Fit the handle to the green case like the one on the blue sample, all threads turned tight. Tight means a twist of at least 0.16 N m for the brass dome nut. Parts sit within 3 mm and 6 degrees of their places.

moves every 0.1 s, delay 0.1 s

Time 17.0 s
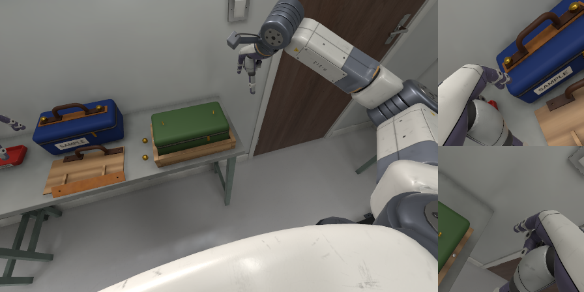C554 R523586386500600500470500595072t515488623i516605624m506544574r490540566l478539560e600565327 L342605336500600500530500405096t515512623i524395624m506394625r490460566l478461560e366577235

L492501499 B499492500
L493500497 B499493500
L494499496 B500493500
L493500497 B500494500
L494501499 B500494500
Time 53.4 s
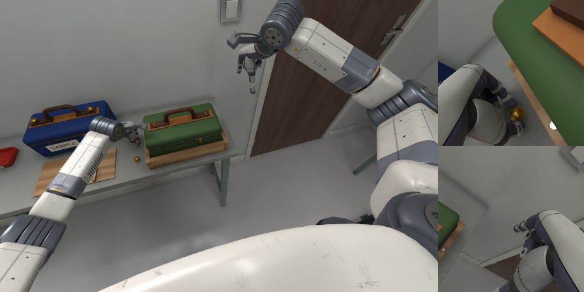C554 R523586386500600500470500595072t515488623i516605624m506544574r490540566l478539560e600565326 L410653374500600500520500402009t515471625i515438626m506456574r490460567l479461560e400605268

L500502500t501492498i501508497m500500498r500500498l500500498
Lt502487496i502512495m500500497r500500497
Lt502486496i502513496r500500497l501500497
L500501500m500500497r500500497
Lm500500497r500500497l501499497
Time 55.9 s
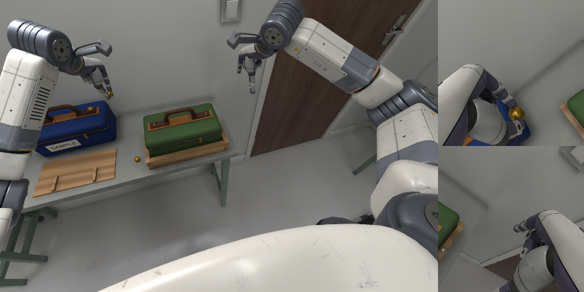C554 R523586386500600500470500595072t515488623i516605624m506544574r490540566l478539560e600565326 L412584374500600501520501402008t515470624i515439625m506455563r490457556l478458551e394579283

L542475506500510500500
L552489507500513500500
L555497507500513500500
L555501507500512500500
L555503507500512500500e520492515
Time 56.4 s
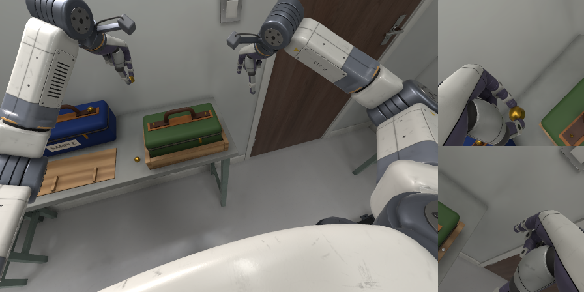C554 R523586386500600500470500595072t515488623i516605624m506544574r490540566l478539560e600565326 L438577377500600500500500400008t515470624i515439625m506455563r490457556l478458551e405575293

L553509506500512499500e515492511
L551516506500512499500
L548526506500511499500
L544532506500510500500
L543536506500510500500
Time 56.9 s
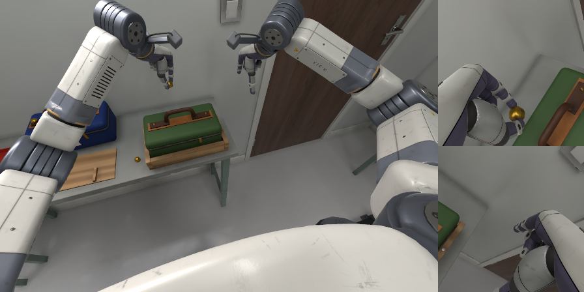C554 R523586386500600500470500595072t515488623i516605624m506544574r490540566l478539560e600565326 L465588380500600500479500402008t515470624i515439625m506455563r490457556l478458551e416577298

L542535505501509500500
L542536505501509499500
L540534505500509499500
L530526504500507500500
L519516502501504500500e507500502
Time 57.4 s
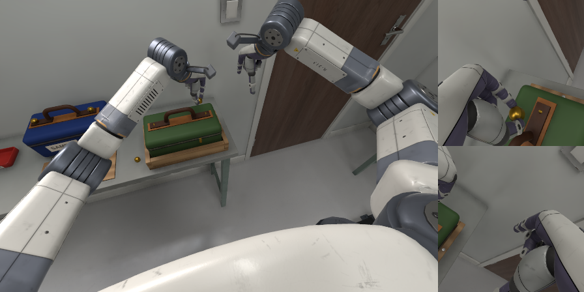C554 R523586386500600500470500595072t515488623i516605624m506544574r490540566l478539560e600565326 L485605383500600500463500407008t515470624i515439625m506455563r490457556l478458551e428583299

L508508501e499497502
hold
hold
hold
L500511499499501500500
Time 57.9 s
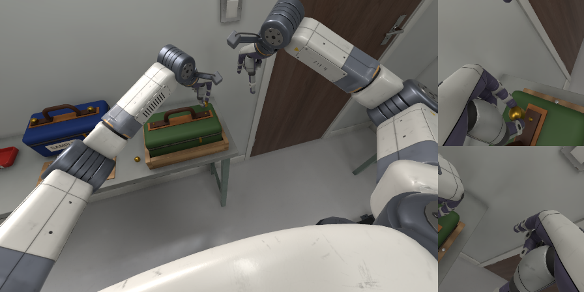C554 R523585386500600500470500595072t515488623i516605624m506544574r490540566l478539560e600564326 L488607383500600500462501407008t515470624i515439625m506455563r490457556l478458551e428582299

L500522499
L500523500
L500515500
hold
L500502500
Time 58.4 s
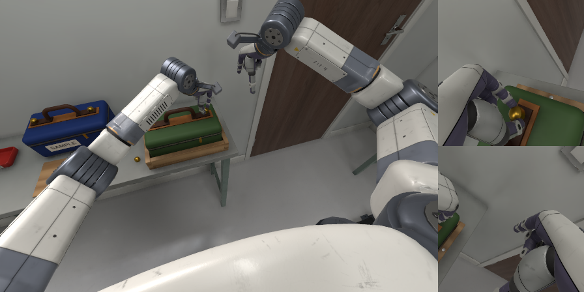C554 R523586386500600500470500595072t515488623i516605624m506544574r490540566l478539560e600564326 L488615383500600499461500408008t515470624i515439625m506455563r490457556l478458551e428586298

hold
hold
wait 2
L500501499
hold
L500502500
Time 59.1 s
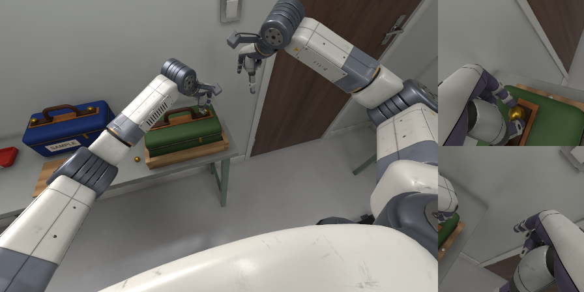C554 R523586386500600500470500595072t515488623i516605624m506544574r490540566l478539560e600565326 L488616383500600500461500408008t515470624i515439625m506455563r490457556l478458551e428586298

hold
L500501500
L500501500
L500502500
L500502500
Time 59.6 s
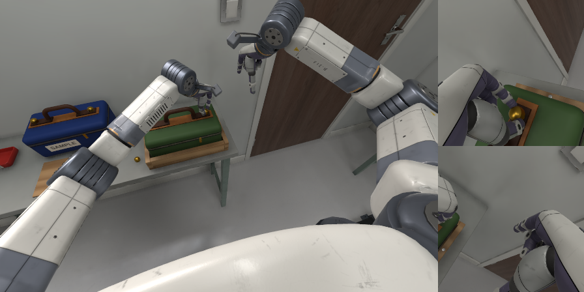C554 R523586386500600500470500595072t515488623i516605624m506544574r490540566l478539560e600564326 L488616383500600500461500408008t515470624i515439625m506455563r490457556l478458551e428586297

hold
L500501500
hold
L500502500
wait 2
L500500500500506500500
L500501500500514500500
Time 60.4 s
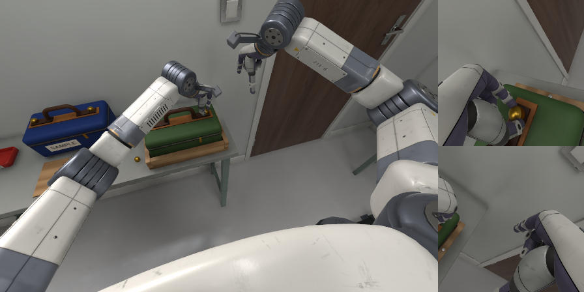C554 R523585386500600500470500595072t515488623i516605624m506544574r490540566l478539560e600565326 L488617383500600500460500408008t515470624i515439625m506455563r490457556l478458551e428587297

L500501500500524500500
L500501500500531500500
L501501500500535500500e501480509
L501501499500535500500e502473512
L500501500500528500500e505475511
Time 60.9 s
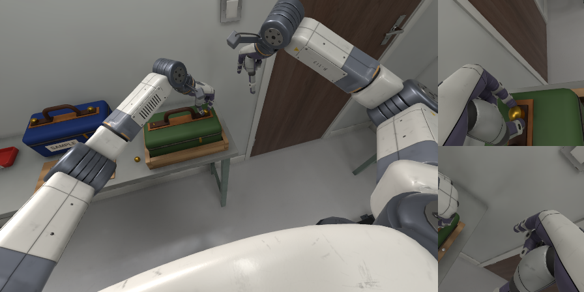C554 R523586386500600500470500595072t515488623i516605624m506544574r490540566l478539560e600565326 L488617383500600500421500439008t516470624i515439625m506455563r490457556l478458551e428579301

L500501500500519500500t501491498i502510497
L500500500500510500500t500497499i500503499e505491504
Lt500501500i500499500
Lt500503500i500497500
Lt500505500i500495500
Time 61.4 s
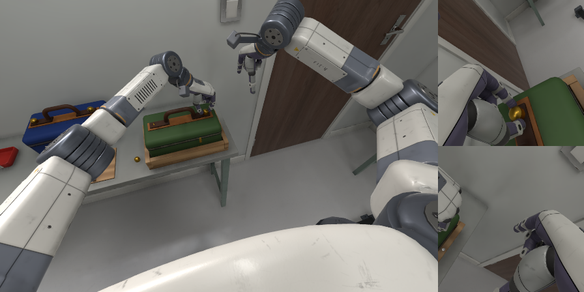C554 R523586386500600500470500595072t515488623i516605624m506544574r490540566l478539560e600564326 L488617383500600500409500459010t516472624i515438626m506455563r490457556l478458551e430574303

Lt499507500i499492500m500501505r500502504l500502504
L500500500t499503500m500501504r500501504l500501503
Li500497500m500501508r500502507l501502506
Ll501501502
Lm500499504r500500504l500500502
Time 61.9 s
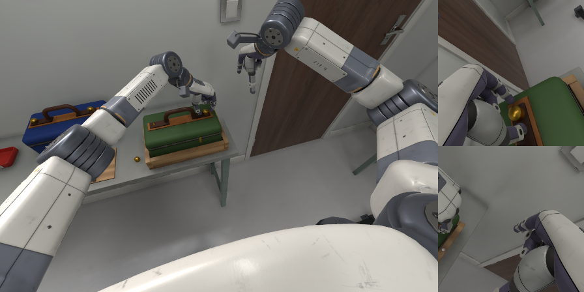C554 R523585386500600500470500595072t515488623i516605624m506544574r490540566l478539560e600564326 L488617383500600500409500459019t515477624i515430626m507456569r490459561l478460555e430574303

Lm500500502r500500502l500500502
Lm500500502r500500502l500500503
Lr500500502l501500502
L500499500m500500502r500500502l501500502
L500493500e497492502
L499485499500499500500t500503500i500497500e492487503
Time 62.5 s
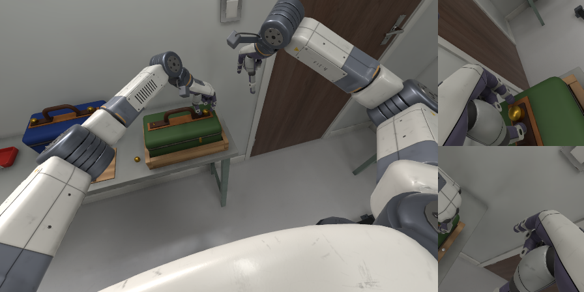C554 R523586386500600500470500595072t515488623i516605624m506544574r490540566l478539560e600564326 L488617383500600500409500459018t515476624i515430626m507456573r490459566l479460559e430573303

L494476492500496500500e479489499
L488471483500492500500t500503500i500497500e465493493
L480470473500487500500
L475474467500483500500
L472482470499481499500
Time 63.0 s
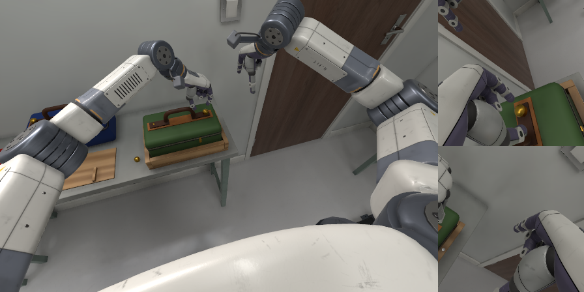C554 R523585386500600500470500595072t515488623i516605624m506544574r490540566l478539560e600564326 L482603375499600500416500446023t515479624i515427626m507456574r490459566l479461559e410569298

L473491478499482499500
L472497484499482500500
L470499486499482500500
L469500486499482500500
L468500486500481500500
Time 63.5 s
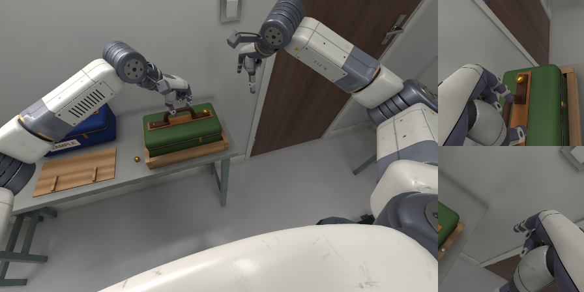C554 R523585386500600500470500595072t515488623i516605624m506544574r490540566l478539560e600564326 L466599364500600500439500421023t515480624i515427626m507456574r490459566l479461559e393570287

L468500486500481500500
L469500486500482500500
L469500486499482500500e480496480
L469500486499482500500
L468500486500482501500
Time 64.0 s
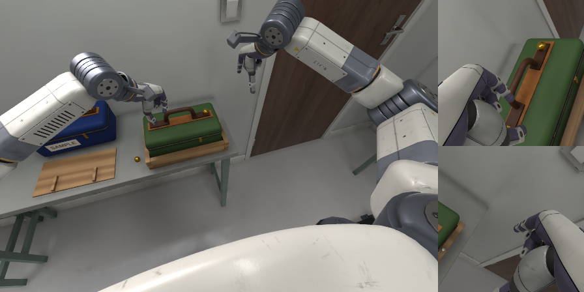C554 R523586386500600500470500595072t515488623i516605624m506544574r490540566l478539560e600564326 L449600356501600500469500405023t515480624i515427626m507456574r490459566l479461559e382570276

L468501486500481501500
L470503488500481500500
L472506489499482500500
L472516491499484500500
L473526493500486500500
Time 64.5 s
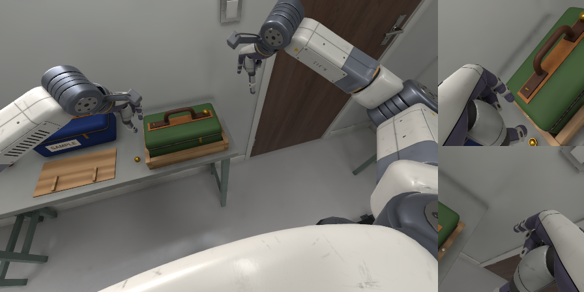C554 R523586386500600500470500595072t515488623i516605624m506544574r490540566l478539560e600565326 L433602350500600500502500400023t515480624i515427626m507456574r490459566l479461559e376571266

L477539497500489500500
L481548502500491500500e499516488
L483552504500492501500e502517492
L484553504500493501500e504519493
L485552504500493500500e506520494
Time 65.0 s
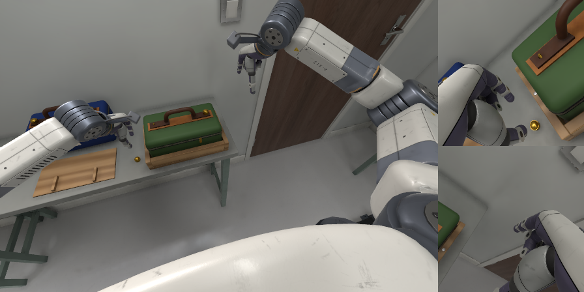C554 R523586386500600500470500595072t515488623i516605624m506544574r490540566l478539560e600565326 L422625349500600500521500402023t515480624i515427626m507456574r490459566l479461559e375580259

L486550504500493500500e507519495
L489539503500495500500
L493525502500497500500
L497511501
hold
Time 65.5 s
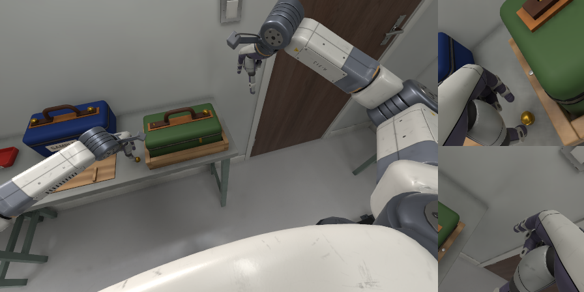C554 R523586386500600500470500595072t515488623i516605624m506544574r490540566l478539560e600565326 L416645351501600499530499404023t515480624i515427626m507456574r490459566l479461559e378587258

hold
hold
hold
L499507500501499501500
L499514500
L500518500
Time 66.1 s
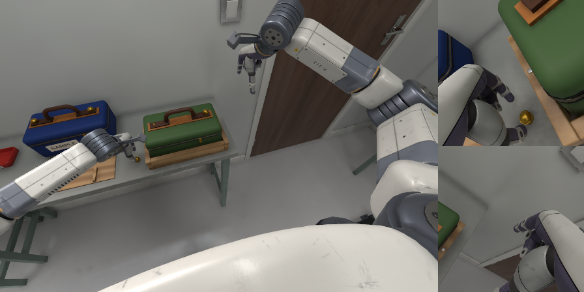C554 R523586386500600500470500595072t515488623i516605624m506544574r490540566l478539560e600565326 L416647351500600500530500405023t515480624i515427626m507456574r490459566l479461559e379588258

L500516501
L500510500
hold
hold
hold
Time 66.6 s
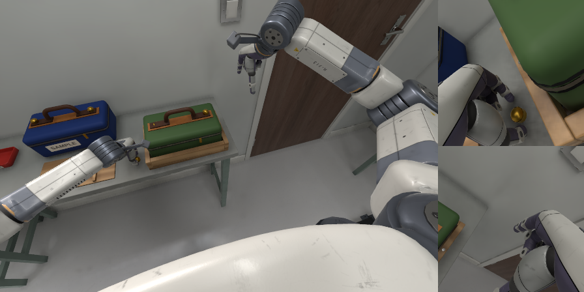C554 R523586386500600500470500595072t515488623i516605624m506544574r490540566l478539560e600565326 L416652351500600500531500405023t515480624i515427626m507456574r490459566l479461559e380590257

L500501500
hold
L501502500
hold
L500502500
hold
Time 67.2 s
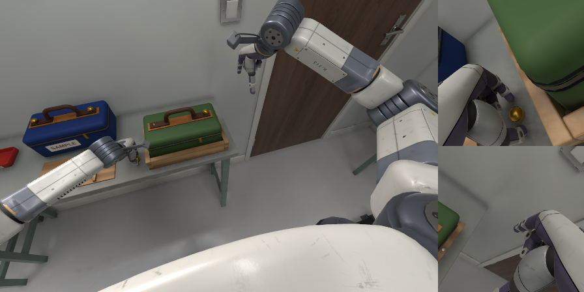C554 R523586386500600500470500595072t515488623i516605624m506544574r490540566l478539560e600565326 L416653351500600500531500405023t515480624i515427626m507456574r490459566l479461559e380591257

hold
L500502500
Lt500494500i500505500
hold
Li500505500
Lt500495500i500506500
Lt500495500i500506500
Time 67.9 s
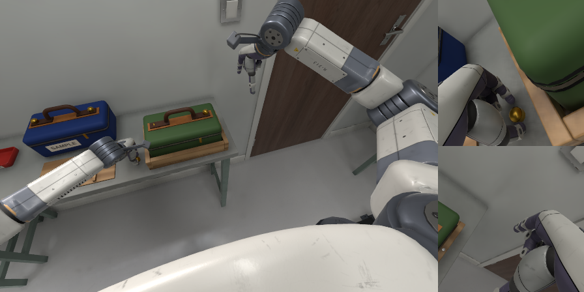C554 R523586386500600500470500595072t515488623i516605624m506544574r490540566l478539560e600565326 L416653351500600501530501405016t515474625i515431626m507456574r490459566l479461559e380591258

Li500507500
L500501499t500495500i500508500
Lt500496500i501508499
L500502499t500495500i501509499
Lt500496499i501507498
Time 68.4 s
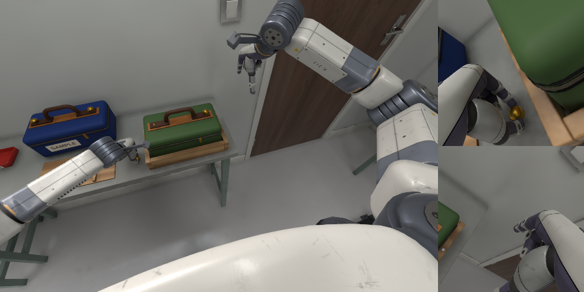C554 R523586386500600500470500595072t515488623i516605624m506544574r490540566l478539560e600565326 L416653351500600501530501405008t515470625i515437626m507456574r490459566l479461559e380591257

Lt501490497i502511497m500500498r500500497l500500498
Lt501486495i502515495m500500497
Li502514495m500500497r500500497l501500497
Lt501485496i502516495m500500497r500500497
Lm500500497r500500497l501499498
Lt501486496m500500497l500500498
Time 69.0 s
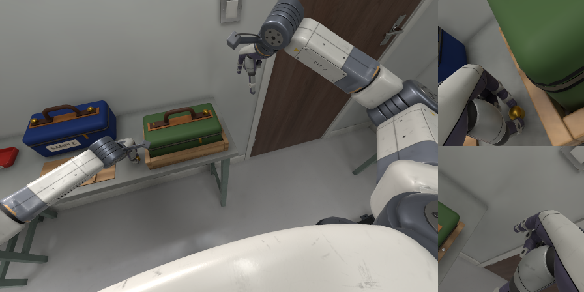C554 R523586386500600500470500595072t515488623i516605624m506544574r490540566l478539560e600565326 L416653351500600501531501405007t515469624i515438626m507456570r490459562l479460556e380591257

Lm500500497r500500497l500500498
L500497500
L500490500m500500497r500499497l500499498
L500480501
L502470501500501500500m500500497r500499497l500499498
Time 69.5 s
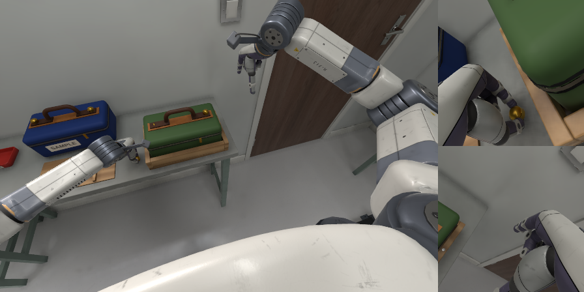C554 R523586386500600500470500595072t515488623i516605624m506544574r490540566l478539560e600565326 L416650351500600500531500405007t515469625i515439626m507456566r490459559l478460553e379589257

L504462503
L506457505500501500500
L508454506500502500500m500499499r500499499l500499499e497481512
L509453507e497480513
L509454506500502500500e499482513
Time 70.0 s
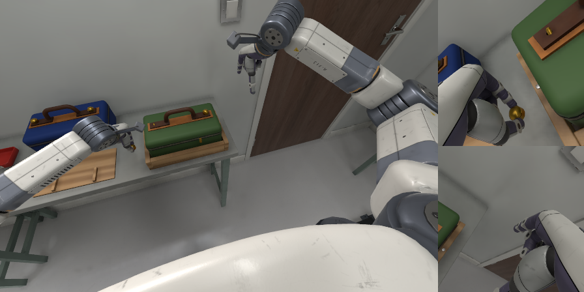C554 R523586386500600500470500595072t515488623i516605624m506544574r490540566l478539560e600565326 L419629353500600501528501404007t515469625i515439626m507455563r490458556l478458551e377581262

L509454506e500482513
L513459509500502500500
L520467515500504500500
L528480521499505500500
L535490526500506500500
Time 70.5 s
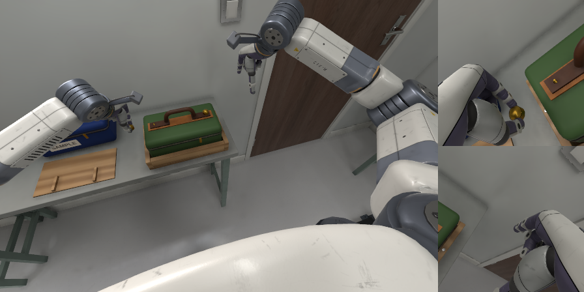C554 R523586386500600500470500595072t515488623i516605624m506544574r490540566l478539560e600565326 L427608359500600501523501403008t515469625i515439626m507455563r490458556l478458551e381574273

L533498524500506500500
L524501517500505500500
L514500510
L506500504
L501500501
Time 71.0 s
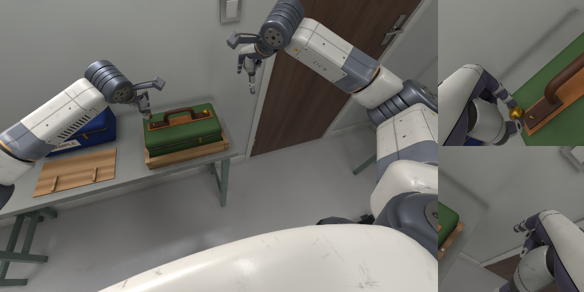C554 R523586386500600500470500595072t515488623i516605624m506544574r490540566l478539560e600565326 L440607368500600500516500401008t515469625i515439626m507455563r490458556l478458551e390574282

hold
hold
L500512499
L500523499500501500500
L499523499
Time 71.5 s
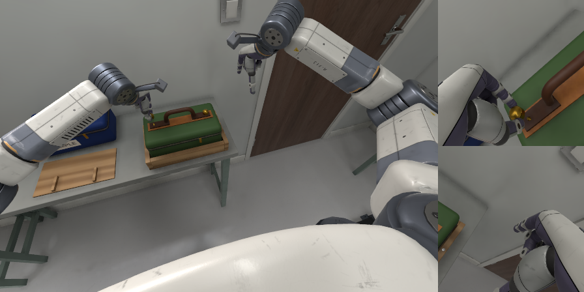C554 R523586386500600500470500595072t515488623i516605624m506544574r490540566l478539560e600565326 L440612368500600500515500401008t515469625i515439626m507455563r490458556l478458551e390576281

L499514500
L500507499
Le499498500
hold
hold
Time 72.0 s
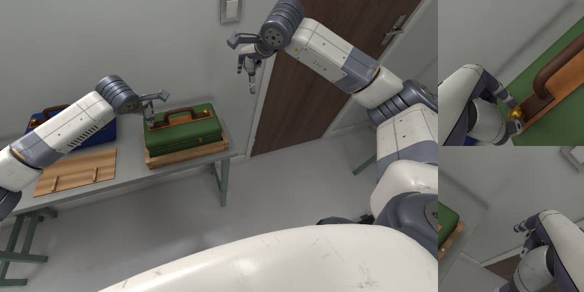C554 R523586386500600500470500595072t515488623i516605624m506544574r490540566l478539560e600565326 L439616368500600500515500401008t515469625i515439626m507455563r490458556l478458551e389578280

hold
L501500501
L501501501
hold
L500502500
hold
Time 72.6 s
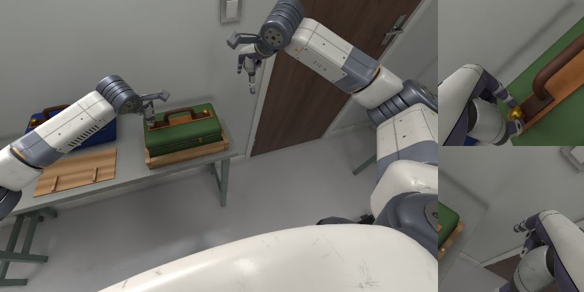C554 R523586386500600500470500595072t515488623i516605624m506544574r490540566l478539560e600565326 L440616368500600500515500401008t515469625i515439626m507455563r490458556l478458551e390578280

L500502500
Lt502485496i502515496
L500501500
L500501500
L500501500
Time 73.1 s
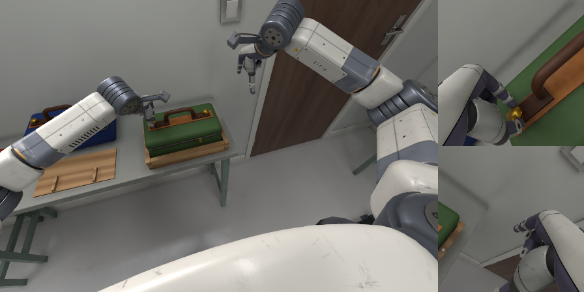C554 R523586386500600500470500595072t515488623i516605624m506544574r490540566l478539560e600565326 L440617368500600501515501401008t515470625i515439627m507455563r490458556l478458551e390578280

L500502500
hold
L500502500
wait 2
R496502500500504500500t500511501i499489501 L500501499500508500500
R492503500500508500500 L500501499500517500500
R487505500500513500500t500513501i500487501 L500501499499527500500
R484506500500516500500t500512500i500487500 L500501499499534500500
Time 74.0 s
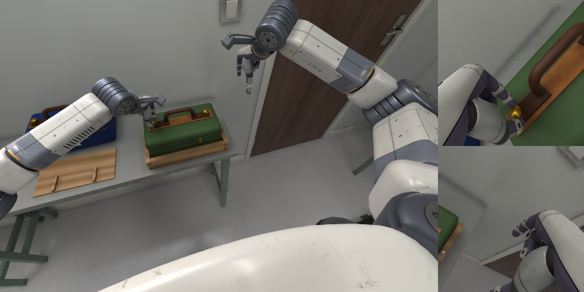C554 R520587386500600500481500598055t515499624i515594625m506544574r490540566l478539560e597565328 L440617368500600500493500400007t516469625i515438627m507455563r490458556l478458551e387577278

R483507500500518500500t500513500i500487500 L500501499500537499500
R483507499500518500500t500512500i500488500 L500501499500538499500
R483506499500518499500t500512500i500488500 L500501500500538500500
R484506499500518499500t500511500i500489500e473498512 L500501500500538500500i503516494
R483507500500518500500t500509500i500495500e475494511 L500501499500538500500
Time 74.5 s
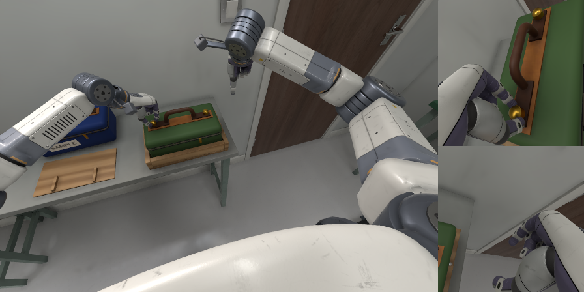C554 R511591385500600500514500599027t515517624i515574625m506544574r490540566l478539560e583567335 L440617368500600501431500427007t516469625i515438627m507455563r490458556l478458551e387575278

R483507500500518500500t500503500i500498500e477491510 L500501499499538500500
R484507499500518500500t500508499i501488498m500500499r500500499l501500499e474489510 L500501500499538500500
R484507499500518500500t500503500i500497500m501500500r500500501l501500500e474488509 L500501499500538500500
R483507499500518500500t501512498i501489498m500500499r500500499l500500499e473489508 L500500499500538500500
R483507499500518500500t500499500i499504501m500500501r500500501l500500501e471490507 L500501500500536500500
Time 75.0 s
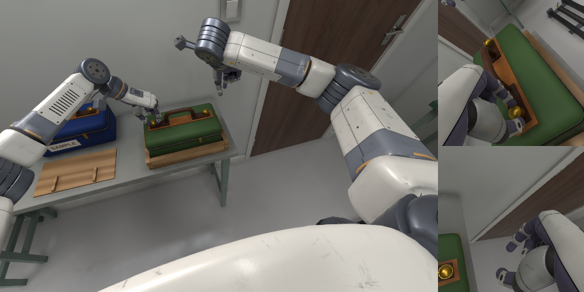C554 R502595385500600500546500589014t515526624i516566625m507543574r490540566l479539559e570561340 L440617368500600500401500488007t516468625i515438626m507455563r490458556l478458551e399573290

R483507499500518500500e471489506 L500500500500531500500
R484507499500517500500e471489505 L500500499500523500500t501490497i502512497
R484510499500515499500e473492503 L500501499500512501500t500496499i501504499
R484514498500513500500l500500499e474495502 L500500499500504501500t500501500i500499500
R482522496500508500500e478495501 Lt500502500i499496500
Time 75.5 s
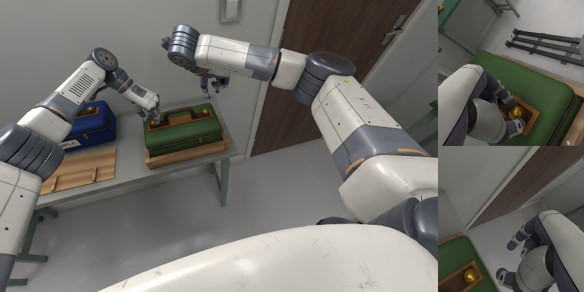C554 R493600385500600500570500571018t515524624i515569625m506543574r490540566l479539560e555557342 L440617368500600500403500523009t516470625i516437626m507455563r490458556l478458551e409568297

R483529496e483497500 Lt500504500i499495500
R487525497e487498500 Lt500508499i500492499m500502503r500500503l501502502
R492516498e492498500 L500500501t500506499i500494499m500501503r500501504l500501503
R497508498 Lt500503500i500497500m499501509r500502507l501502506
R499502499 Lm499501507r500500504l500501503
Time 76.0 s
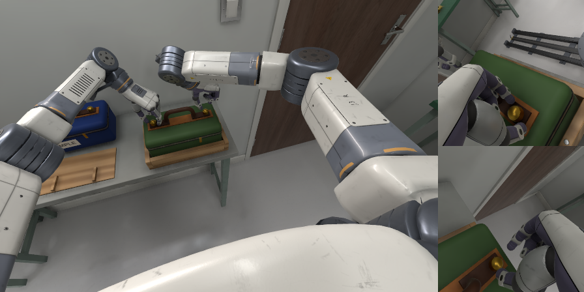C554 R487610383500600500572500570018t515524624i515570626m506543574r490540566l478539559e549555342 L440616368500600500403500522020t515477624i515429625m507456567r490459560l478460554e409568297

Li500501500m499500506r500500504l501502503
Lt500499500m500500502r500500502l501501503
R500501500 Lm500499502
R500506500 Lr500500502l500500502
R500511500e498499500 Lr500500502
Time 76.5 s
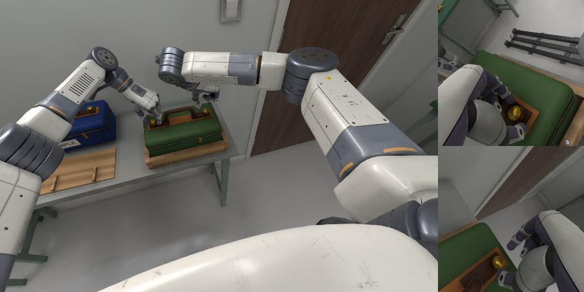C554 R487611383500600500572500570018t515524624i515570626m506543574r490540566l478539559e549555342 L440616368500600500403500522018t515477625i515430625m506457573r490459564l479461559e409568298

R500512500e498497500 Lm500500501
R500510500e499497500 Lr500501501
R500510500
R500509500
R500506500
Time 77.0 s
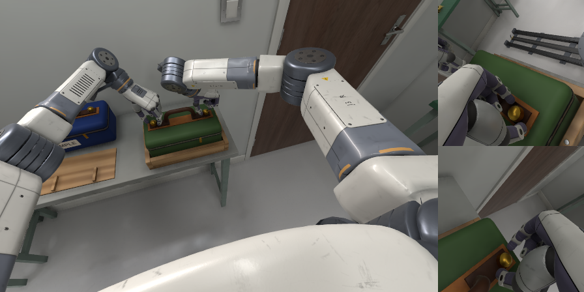C554 R487617383500600500572500570018t515524624i515570626m506543574r490540566l478539559e548556342 L440617368500600500403500522018t515476624i515430625m506457574r490460566l479461559e409568298

hold
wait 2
R500500500t500502500i500496499r500500499
R500501500t501508499i501491498m500500498r500500498l501500499
Rt500503500i500496500m500500499r500500499l501500500
R500502500t500508498i501492498m500500498r500500498l500500499
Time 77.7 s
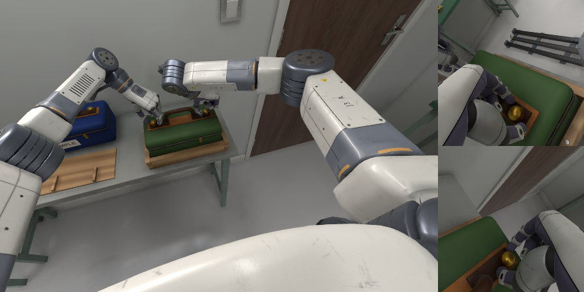C554 R487618383500600500572500570010t516529624i516564625m506543573r490540565l479539559e548556342 L440617368500600500403500522018t515476624i515430625m506457574r490460566l479461559e409568298

Rt499497501i499504501m500500501r500500501l500500501
R500502500i499505501
Rt499495501i499506501
Ri500503501
Rt500495501i501500500
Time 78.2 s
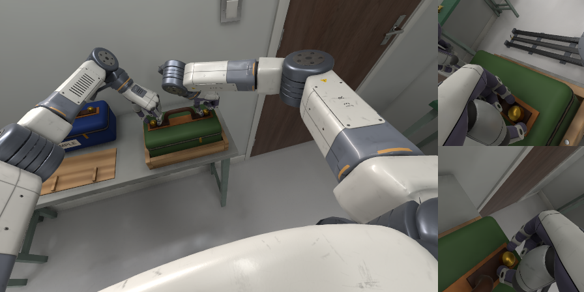C554 R487618383500600500572500570015t515527624i515569626m506543574r490540566l479539560e548556342 L440617368500600500403500522018t515476624i515430625m506457574r490460566l479461559e409568298

Ri500499500
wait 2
R500500500500503500500t500505500i500494500 L500500500500493500500i500501500
R500498500500506500500 L500501500500484500500
R499498500500512500500t500506500i500494500e490497499 L499501500500472500500
R499498500501516500500t500503499i500497499e485493499 L499500500500463500500
